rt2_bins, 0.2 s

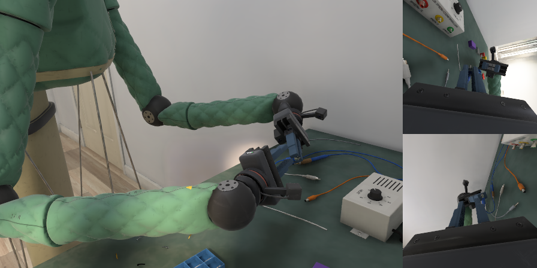R 556 -412 929, 73 68 6, 29 -24 -93, 24. L 609 -354 896, -25 -92 -30, -58 -11 81, 10. Camera 303 -1031 1252, 11 92 -37, 99 -14 -6

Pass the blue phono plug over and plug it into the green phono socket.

0 132 134 126 128 128 128 198 129 125 135 107 146 132 238
